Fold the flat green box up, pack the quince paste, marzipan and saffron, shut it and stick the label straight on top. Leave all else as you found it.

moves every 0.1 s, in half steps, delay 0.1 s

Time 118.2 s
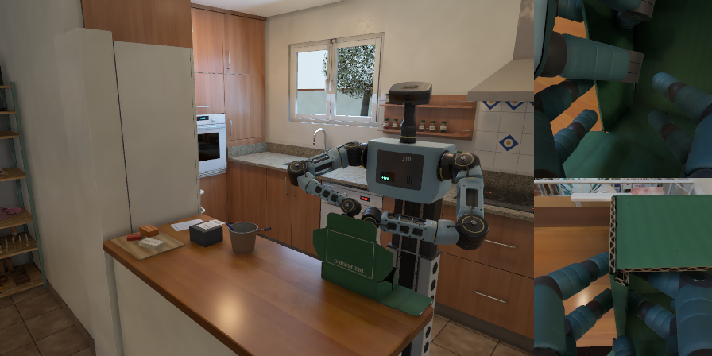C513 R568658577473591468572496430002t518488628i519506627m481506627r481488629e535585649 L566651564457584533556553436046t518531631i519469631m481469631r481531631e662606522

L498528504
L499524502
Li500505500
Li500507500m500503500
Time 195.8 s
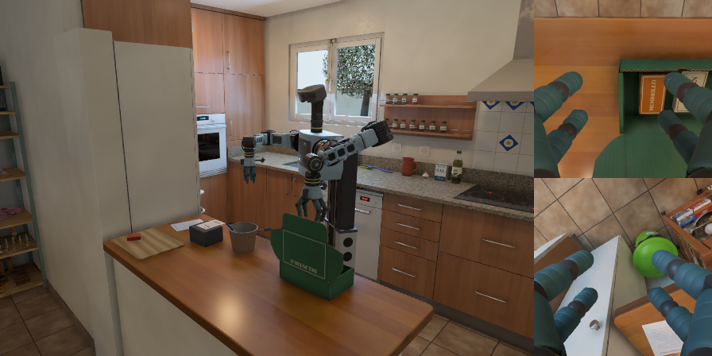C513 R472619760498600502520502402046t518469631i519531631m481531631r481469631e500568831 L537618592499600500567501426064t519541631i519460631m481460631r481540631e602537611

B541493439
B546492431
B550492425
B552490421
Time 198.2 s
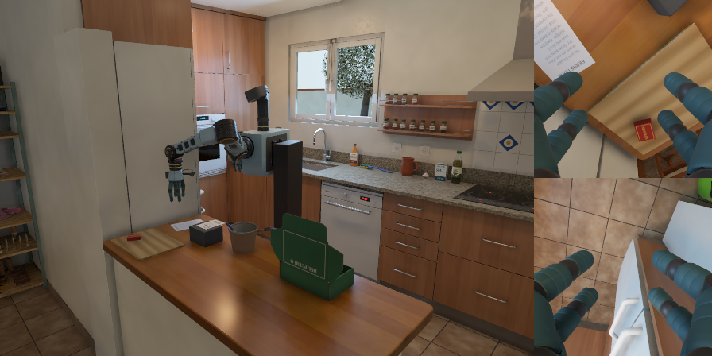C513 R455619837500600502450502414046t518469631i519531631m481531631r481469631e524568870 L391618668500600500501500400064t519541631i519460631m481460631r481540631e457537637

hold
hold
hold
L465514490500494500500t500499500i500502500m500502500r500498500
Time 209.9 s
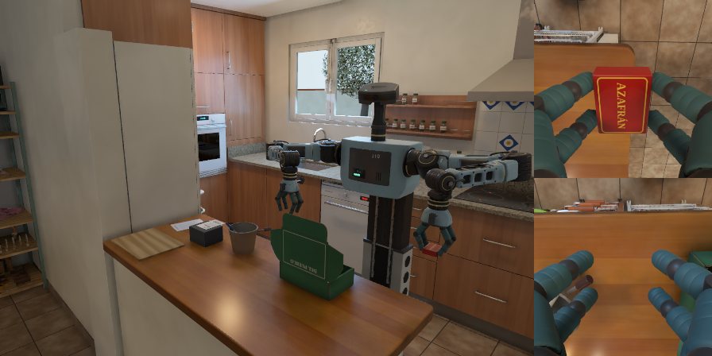C513 R523619623498600500569502428046t518469631i519531631m481531631r481469631e510568698 L629619519501600500570500429039t519527631i519472631m481472631r481528631e703560540

L372530553
L364532556
L360530558499498502500
L361530561
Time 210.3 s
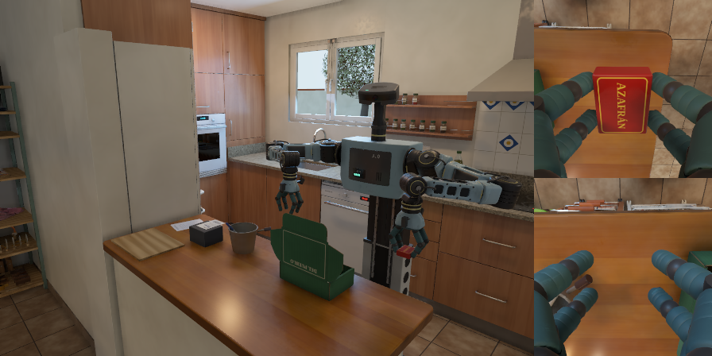C513 R523619623498600501569502428046t518469631i519531631m481531631r481469631e510568698 L612623526501600500570500429039t519527631i519472631m481472631r481528631e690576532

L363530562e352574482
L361530561e351544488
L362530559e356528497
L362532559
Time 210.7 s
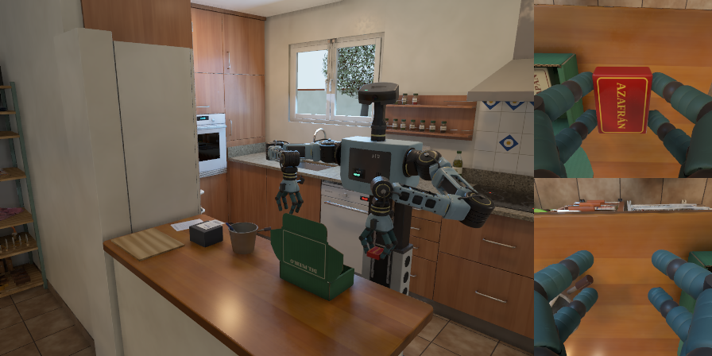C513 R523619623498600501569502428046t518469631i519531631m481531631r481469631e510568698 L590628534501600501571500430039t519527631i519472631m481472631r481528631e667589528

L363534557
L366540556
L372548553
L385556548498500504500
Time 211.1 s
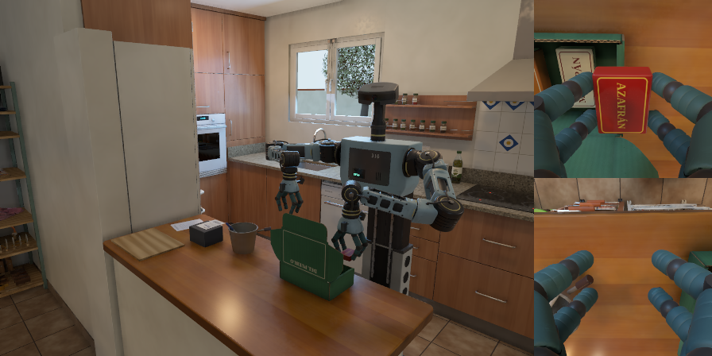C513 R523619623498600501569502428046t518469631i519531631m481531631r481469631e510568698 L568634543501600500571499430039t519527631i519472631m481472631r481528631e644593530

L404558541
L435544529
L466526515
hold
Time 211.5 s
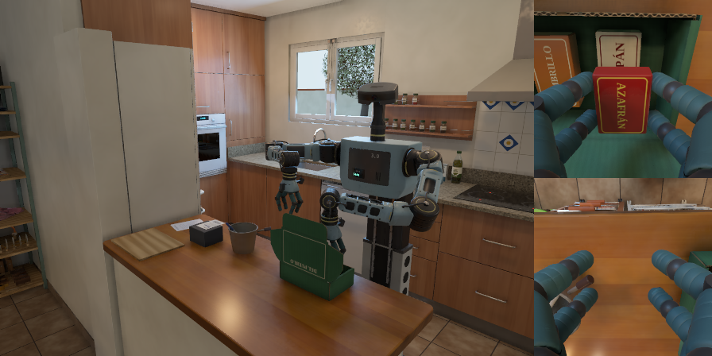C513 R522619623498600500569502428046t518469631i519531631m481531631r481469631e510568698 L553642549501600500571499430039t519527631i519472631m481472631r481528631e629596536

hold
hold
hold
hold
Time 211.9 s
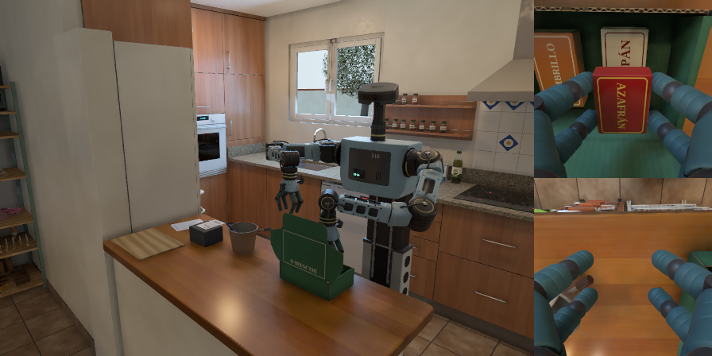C513 R523619623498600500569502428046t518469631i519531631m481531631r481469631e510568698 L553643549500600500571500430039t519527631i519472631m481472631r481528631e628596537

hold
L504500500
L505500498
hold
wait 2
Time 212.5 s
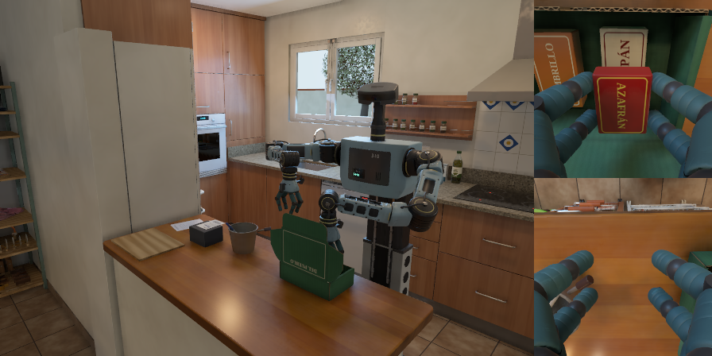C513 R523619623498600500569502428046t518469631i519531631m481531631r481469631e510568698 L553643549500600500571500430039t519527631i519472631m481472631r481528631e628596537

hold
L503536499
L503572499
L503590499
L502580501
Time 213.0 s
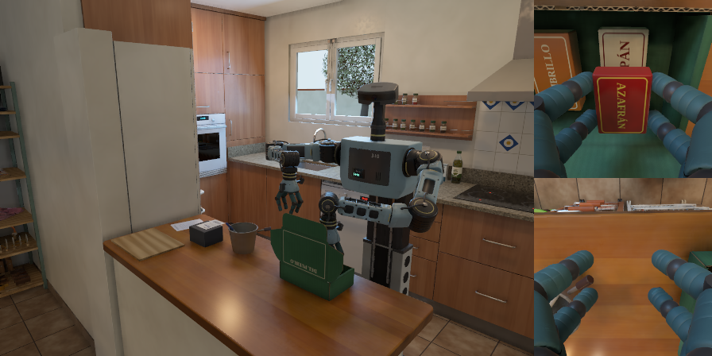C513 R523619623498600500569502428046t518469631i519531631m481531631r481469631e510568698 L553649549500600500571500430039t519527631i519472631m481472631r481528631e629599538

L504552502
hold
hold
hold
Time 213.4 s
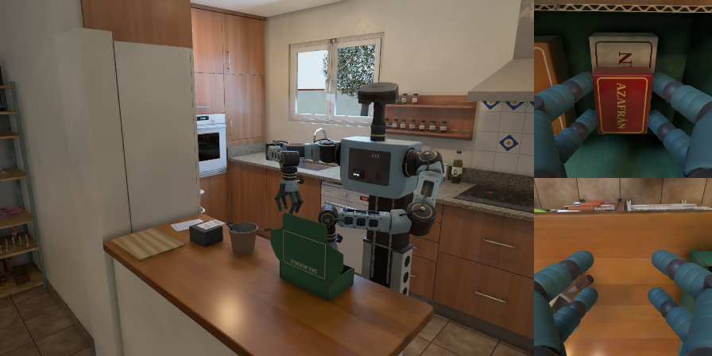C513 R522619623498600500569502428046t518469631i519531631m481531631r481469631e510568698 L553658549500600500571500430039t519527631i519472631m481472631r481528631e629601540

L503500499
hold
Lt500494499i500512497m500512497r500490498
Lt500498499i500504499m500504499r500496499
Lt500501500i500499500m500499500r500501500
Lt500503500i500497500m500497500r500503500
Lt500505500i500495500m500495500r500505500
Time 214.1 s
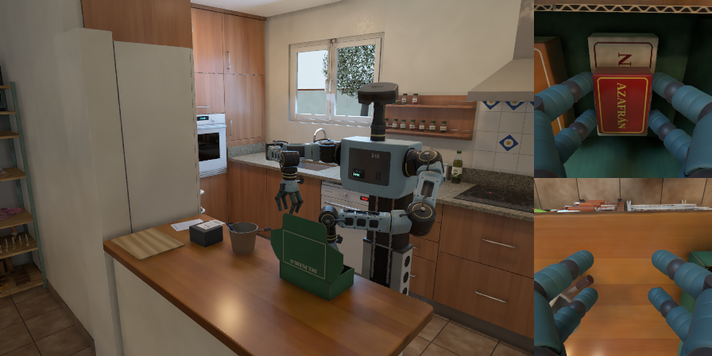C513 R522619623498600500569502428046t518469631i519531631m481531631r481469631e510568698 L553658549500600500571500430042t519529631i519470631m481470631r481529631e629601540

Lt500507500i500493500m500493500r500507500
Lt500505500i500495500m500495500r500505500
Li500498500
hold
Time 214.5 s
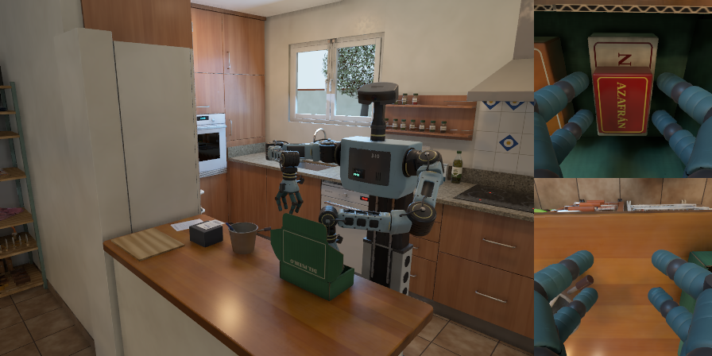C513 R522619623498600500569502428046t518469631i519531631m481531631r481469631e510568698 L553658549500600500571500430055t519535631i519464631m481464631r481535631e629601540

hold
L502492501
L502460501
L504420502
L508390502500506500500
L514380504500514500500
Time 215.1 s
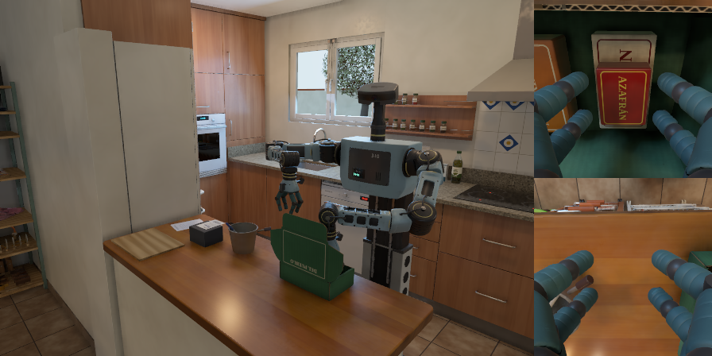C513 R522619623498600500569502428046t518469631i519531631m481531631r481469631e510568698 L553653549500600499571500430054t519535631i519465631m481464631r481535631e629600539

L521390507500524500500
L527404513501534498500e505458476
L534414516501542498500e510448469
L539416516501550498500e514432465
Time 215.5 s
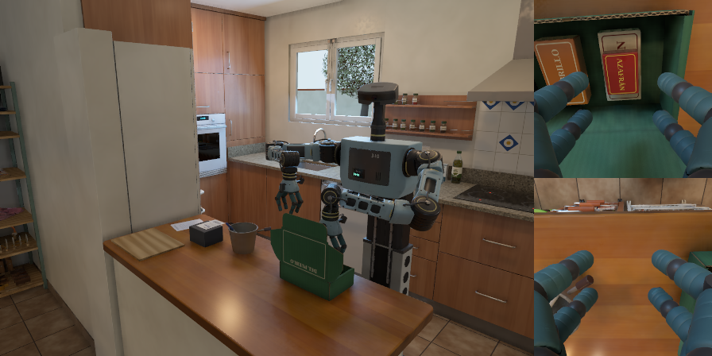C513 R523619623498600500569502428046t518469631i519531631m481531631r481469631e510568698 L555634550499600499562500421054t519535631i519465631m481464631r481535631e630592534

L543416518501552498500e520424463
L543416518501554498500e521416465
L544416518501554498500e520422472
L543420518501552498500e517424477
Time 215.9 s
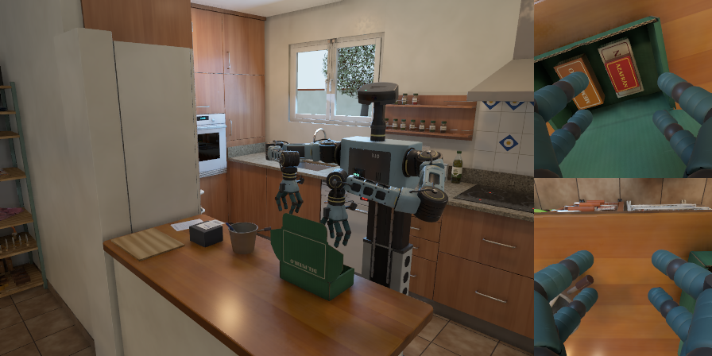C513 R523619623498600500569502428046t518469631i519531631m481531631r481469631e510568698 L560623552499600499541500409054t519535631i519465631m481464631r481535631e632583530

L532440513501540498500e514444484
hold
L509484504
hold
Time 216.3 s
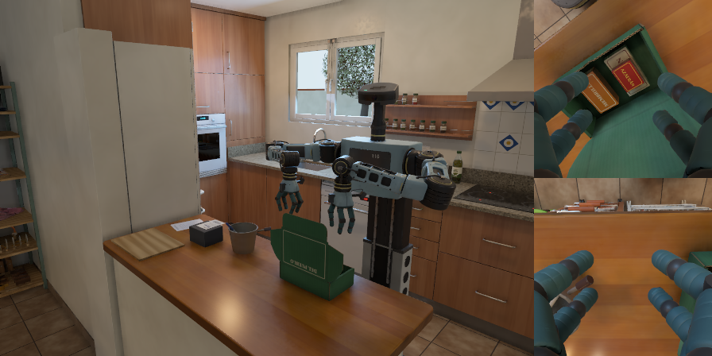C513 R523619623498600500569502428046t518469631i519531631m481531631r481469631e510568698 L565613554500600499519500402054t519535631i519465631m481464631r481535631e635573526

hold
hold
R495500487499486506500t500501500 L493482497497516501500t500495500i500505500m500505500r500495500e488482503
R485500471499472513500 L482464492492530503500e483460503
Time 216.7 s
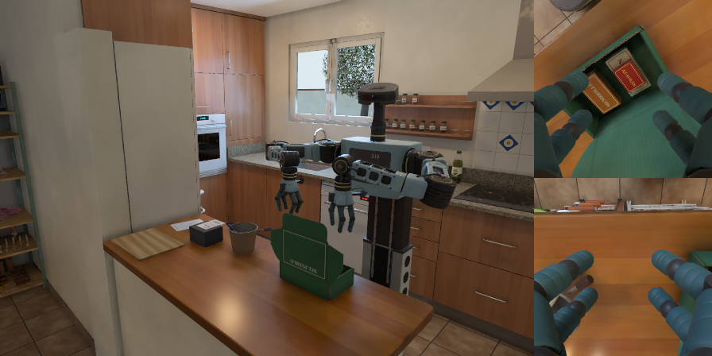C513 R522619623498600500569502428046t518469631i519531631m481531631r481469631e510568698 L565612554500600500518500402054t519535631i519465631m481464631r481535631e635573526

R477500459498458519500 L472448485489544504500t500495500i500505500m500505500e478450505
R473500454496454522500 L466442482489548504500t500495500i500505500m500505500r500495500e474452508
R473500454496452522500 L466442482489550504500t500495500i500505500m500505500r500496500e473462510
R473500454496452522500 L468440483489550504500t500495500i500505500m500505500r500495500e477452511
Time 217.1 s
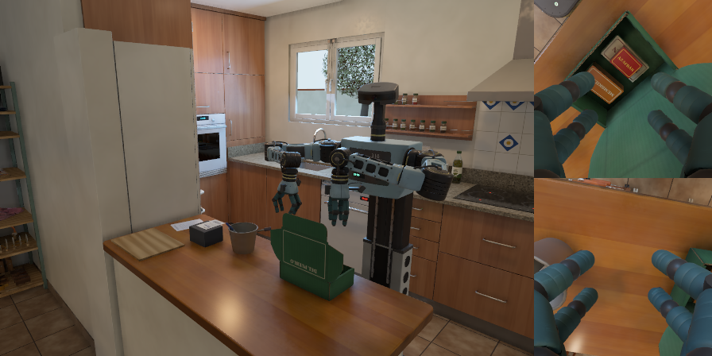C513 R518620616488599497584509446045t518470632i519531631m481531631r481469631e508568692 L560604552498600495493495400041t519528631i519471631m481471631r481529631e631565527

R473500454496452522500 L468440483489550504500t500495500i500505500m500505500r500496500e482444511
R473500454496452522500 L468440483488550503500t500495500i500505500m500505500r500496500
R471498453496452522500 L464444479489550506500t500496500i500505500m500505500r500496500
R471500453496452522500 L458454472489550506500t500496500i500505500m500505500r500496500
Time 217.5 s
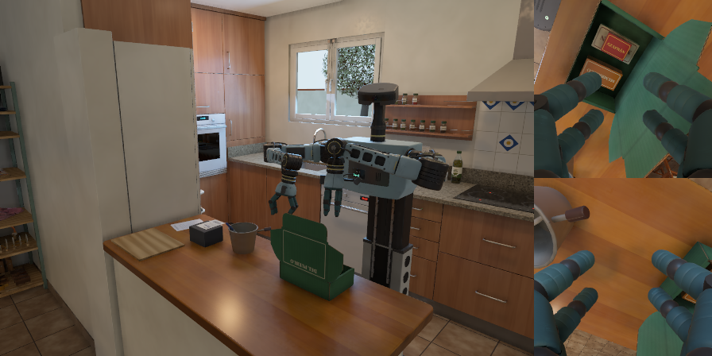C513 R514620609479597492593517466045t518470632i519531631m481531631r481469631e507568689 L555596549495599491470489405031t519523631i519476631m481475631r481525631e629559529

R471502453496452522500 L445468461489552506500t500496500i500504500m500505500r500496500
R472502452495452524500 L433482449488552503500t500496500i500504500m500505500r500496500
R473502454495452524500 L425496439488552503500t500496500i500504500m500505500r500496500
R473500454496452522500 L422504435487548505500t500496500i500504500m500505500r500496500
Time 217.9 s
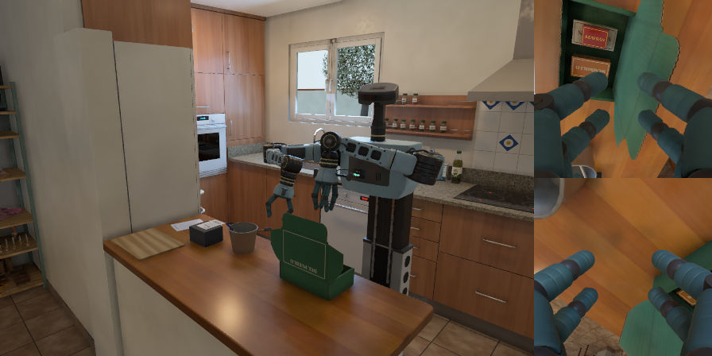C513 R509620602471594484596528491045t518470632i519531631m481531631r481469631e507569685 L546591543490599487445484418022t519518631i519481631m481481631r481521631e625556531

R473500454496452522500 L441506451491534505500t500496500i500504500m500505500r500501500
R471500453496454522500 L467504471494520504500t500496500i500504500m500505500
R471500453496454522500 L490502489t500496500i500504500m500505500
R473500454496452522500 Lt500496500i500504500m500505500
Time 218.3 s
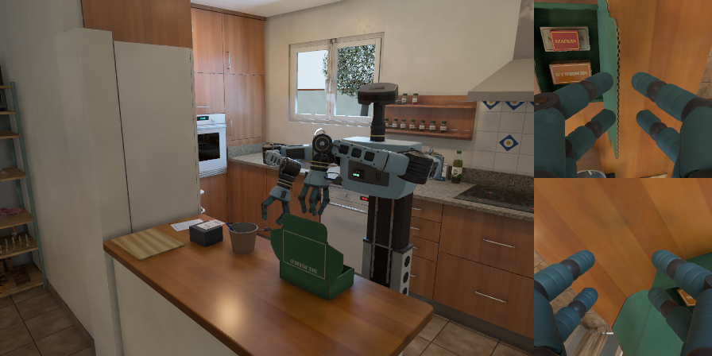C513 R503620593465590473590540517045t518470632i519531631m481531631r481469631e507569683 L537592535486598485431480430011t519513631i519485631m481487631r481521631e619556534

R473500454496452522500e499496493 Lt500496500i500504500m500505500
R472500456496452522500 L504502500t500496500i500504500m500505500
R470500455496452522500 L504512502t500496500i500502500m500505500
R470500455496452522500 L504524502t500496500i500499500m500505500
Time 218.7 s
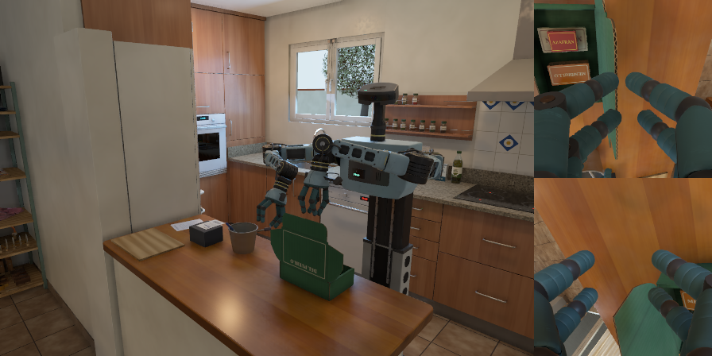C513 R499621587463585463579549536045t518470632i519531631m481531631r481469631e506569682 L537592535485598485431479431003t519509631i519489631m481492631r481521631e619556534

R470500455496452522500 L504532502i500499500m500502500
R470502455496452522500 L505534503t500494497i500511496m500510495r500488497
R471502453496452522500 L515526511499500502500t500498500i500504500m500501500r500496500
R471500453496452522500 L523518522498500504500i500504501r500496501e517506488
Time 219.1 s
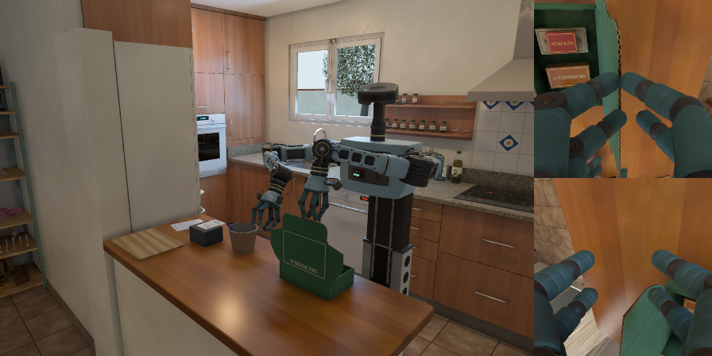C513 R493621578465580451559559555045t518470632i519531631m481531631r481469631e506569681 L537597535485598485431479431000t519505630i519492630m481499629r481515630e620559533

R471500453494452522500 L532514530495500506500i500503501r500498501e525504483
R471500458494456522500 L539516534491500509500i500505500r500497501e533502480
R479500468495468515500 L539526536489500510500r500495500e536512479
R486500482498482510500 L538534533488500512500i500504499r500495500e535514481
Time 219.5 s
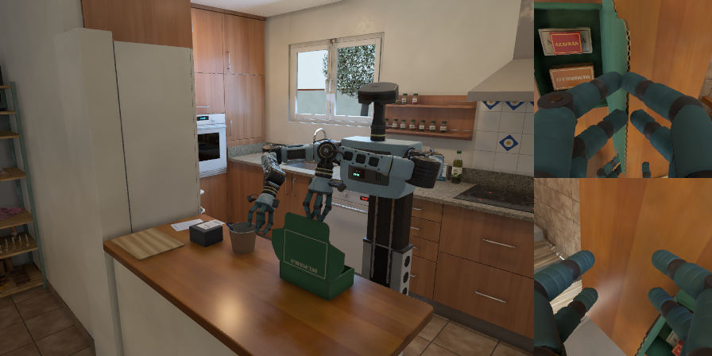C513 R489621571469575442537566565045t518470632i519531631m481531631r481469631e506570679 L542599540481596480432472432000t519505631i519492632m481496631r481513631e625559530

L533544529490500513500r500495500e533524482
R498502495 L527556523490500513500t500501501r500495500e530538483
L521566516490500513500t500502501r500495500
L514572509490500513500r500495500
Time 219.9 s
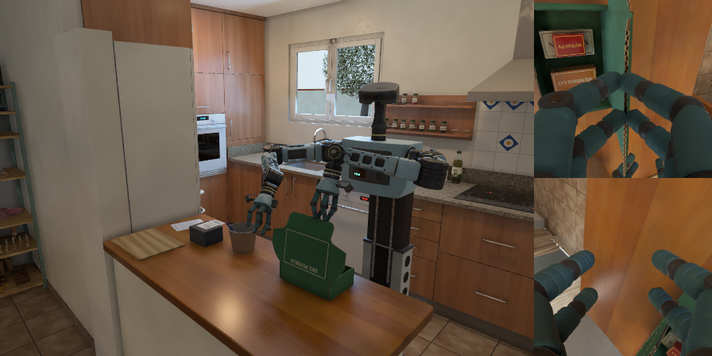C513 R489620571470574440533567566045t518470632i519531631m481531631r481469631e506570679 L547602545475593473434463434000t519504630i519492632m481496631r481509631e629560529

L509564504490500513500t500497499i500512495m500509496r500491496
L510554507489500515500
L508550506488500516500t500495498
L504550502485500517500
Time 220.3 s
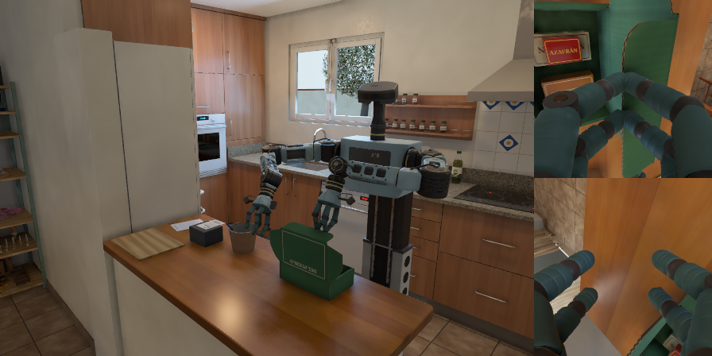C513 R488621570470574440534567566045t518470632i519531631m481531631r481469631e506569679 L547612545468589467437455437000t519506631i519498630m481497630r481506630e632566527

L496552494483500518500
L489552486482500520500i500508496m500508496r500493497
L482548481480500519500t500493497i500510495m500509495r500491496
L482544478480500519500i500512494m500511494r500489495
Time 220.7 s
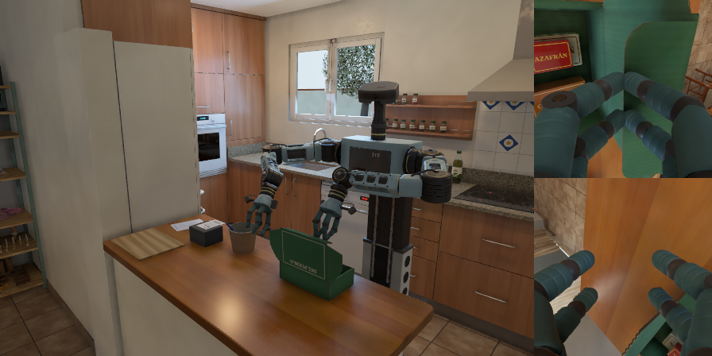C513 R488621570470574440534567566045t518470632i519531631m481531631r481469631e506569679 L546620544459581458443442442000t519506631i519495631m481496631r481508631e634571527

L485530484484502515500t500491496i500514493m500513493r500488494
Li500515493m500514493r500486494
Lt500490495i500516492m500515492r500485493
L501504498499500502500t500489495i500517491m500516491r500484492
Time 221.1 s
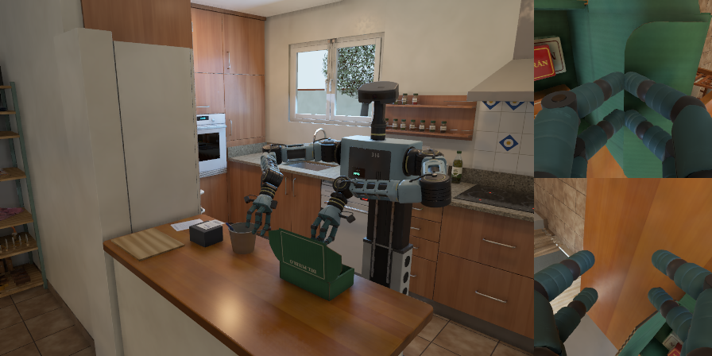C513 R488621570470574440534567566045t518470632i519531631m481531631r481469631e506569679 L544623542454575453446434447000t519506631i519496631m481496631r481507631e634573527

Lt500488494i500518490m500518490r500483491
L501502498t500487494i500519489m500519489r500482490
Lt500487493i500521488m500520488r500481489
Lt500486493i500522487m500521488r500480489
R503498499 Lt500485492i500523486m500522487r500479488
R504498497 Lt500484492i500524485m500523486r500478487
Lt500484491i500525484m500524484r500477486
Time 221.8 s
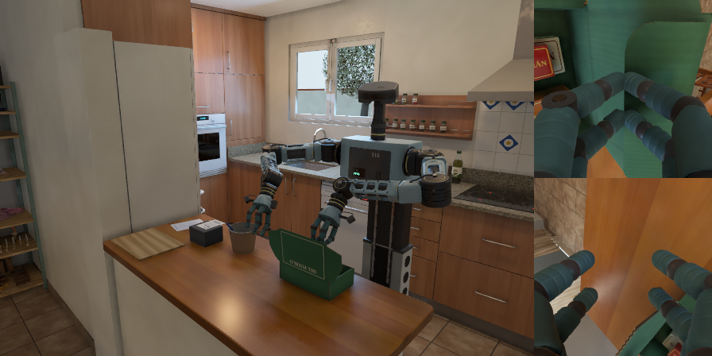C513 R488621570470574440534567566045t518470632i519531631m481531631r481469631e506569679 L544623542454575453447434447000t519506631i519496631m481497631r481507630e634573527

Lt500483491m500525484r500476486
Lt500482490i500527482m500526482r500475484
Lm500527482r500474484
Lt500481489i500529480m500528481r500473482
Lt500480489m500529480r500472482
L511486510504500497500t500484491i500525483m500524484r500476485
L529460527508500493500t500500497i500506494m500505494r500493495
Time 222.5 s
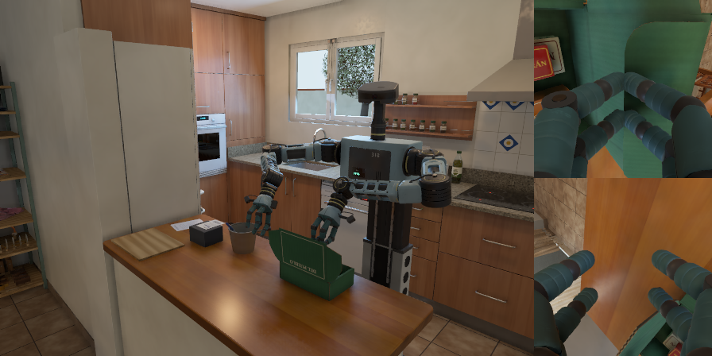C513 R488621570470574440534567566045t518470632i519531631m481531631r481469631e506569678 L544623542454575453447434447000t519506630i519496631m481497631r481507630e634573527

L543432540511500490500t500518500i500482499m500482500r500516500
L550410545510500489500t500521501i500474501m500473501r500524501
L545410536t500521502i500475502
L538424522
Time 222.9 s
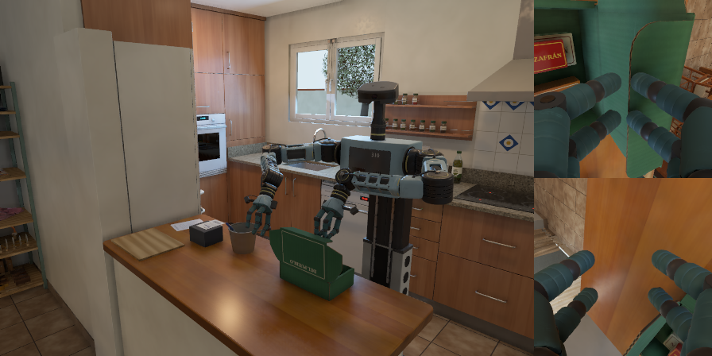C513 R488621569470574440534567566045t518470632i519531631m481531631r481469631e506569678 L549616547457579457444439444017t519518630i519486630m481486630r481516630e635569526

L533448500501502498500m500493500
L532470475500506500500
L539490445500512500500
L548506416499516502500
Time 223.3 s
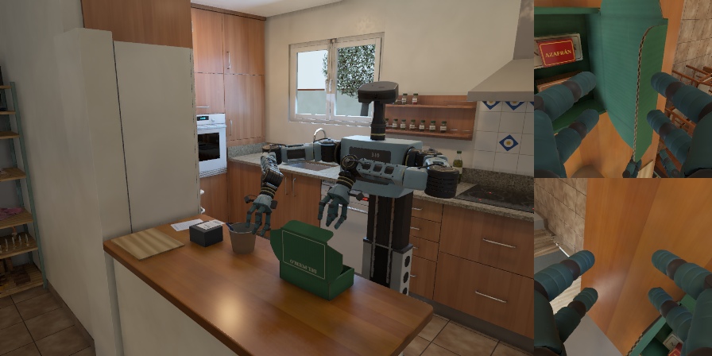C513 R488621570470574440534567566045t518470632i519531631m481531631r481469631e506569678 L555606548457580458442440444044t519530631i519470631m481470631r481530631e641565524

L558516395499520502500
L562520381498522504500
L556524376496522503500
L543528379496520505500
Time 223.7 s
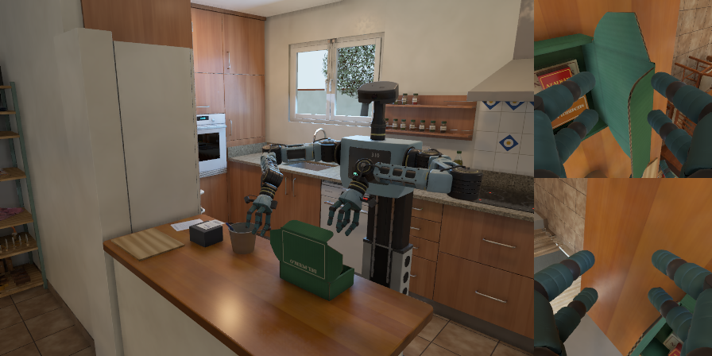C513 R488621569470574440534567566045t518470632i519531631m481531631r481469631e506569678 L561608534453580462438440450044t519530631i519470631m481470631r481530631e657566522

L522534382495520506500
L500540385494518508500
L478548386494518508500
L463554386493518510500
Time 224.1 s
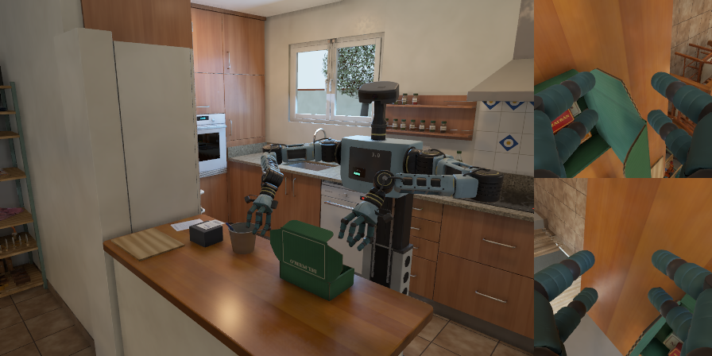C513 R488621569470574440534567566045t518470632i519531631m481531631r481469631e506569678 L566613516447578467434437458044t519530631i519470631m481470631r481531631e671568524

L461548404494514508500e473516496
L473534439e479510497
Le486504498
L496504494
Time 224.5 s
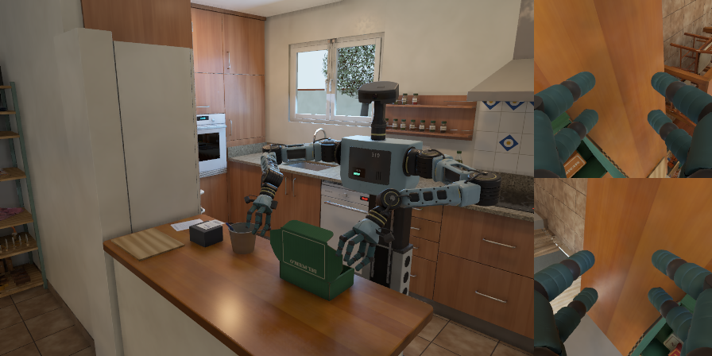C513 R488621569470574440534567566045t518470632i519531631m481531631r481469631e506569678 L561620500441575469434434465044t519530631i519470631m481470631r481531631e669570524

hold
hold
hold
R502500501
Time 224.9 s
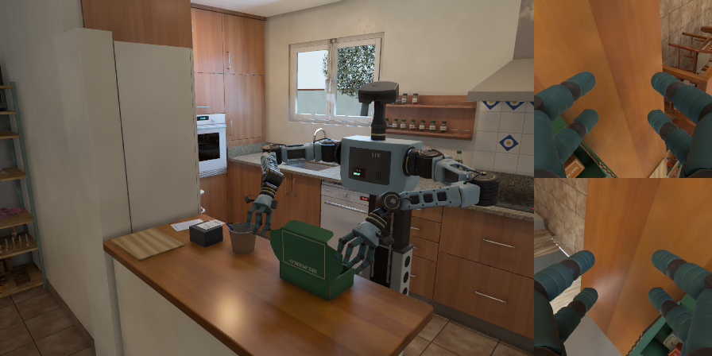C513 R488621569470574440534567566045t518470632i519531631m481531631r481469631e506569678 L560621499441574469434433466044t519530631i519470631m481470631r481531631e669571524

hold
L498498504
L499498506
hold
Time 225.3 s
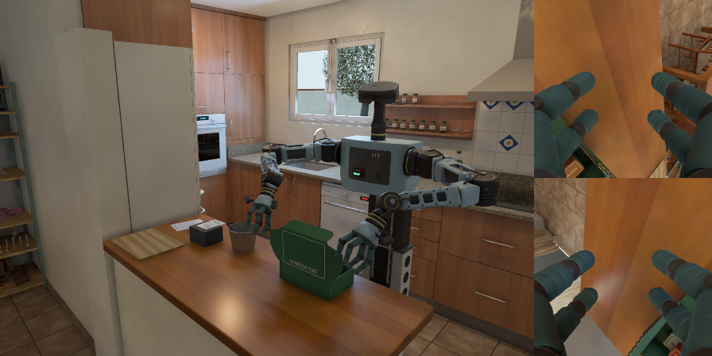C513 R488621569470574440534567566045t518470632i519531631m481531631r481469631e506569678 L560621498441574469434433466044t519530631i519470631m481470631r481531631e669571524

hold
hold
hold
R504504495493512506500 L490504507494490508500
R510506487485522508500 L480506510491478515500
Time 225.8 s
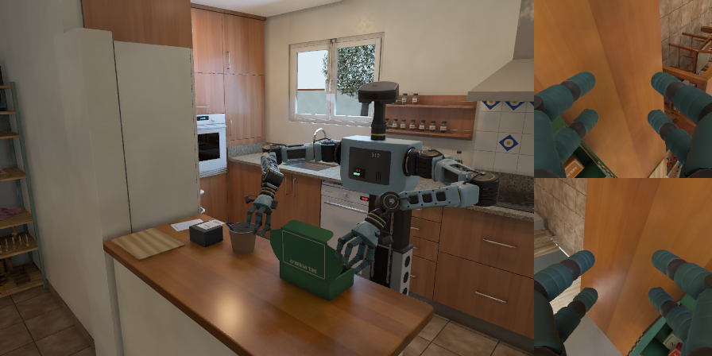C513 R488621569470574440534567566045t518470632i519531631m481531631r481469631e506569678 L560621499441574469434433466044t519530631i519470631m481470631r481531631e668571524

R520508476482528511500 L468508521489474519500
R527504471482524509500 L467506529492476516500
R537502482 L480502539494486513500
R544500501494506504500 L501500545497496507500
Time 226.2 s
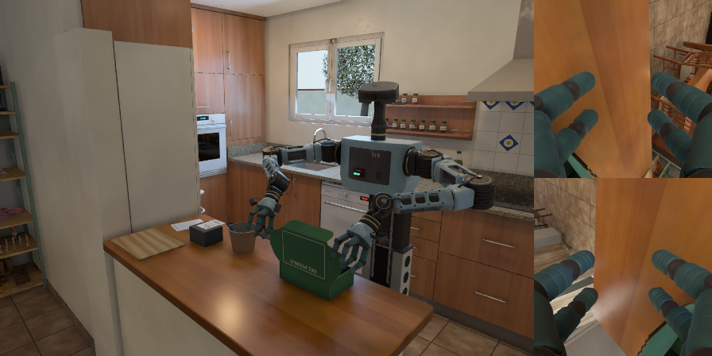C513 R490622566459568439538573557045t518470632i519531631m481531631r481469631e507572675 L556622501439568459443427462044t519530631i519470631m481470631r481531631e665573524

R551496515496498503500 L516498551
R558496518500492500500 L519496558500508500500
R564496505504484495500 L507496561505514494500
R558498494514478489500m500499500 L496500556509522486500
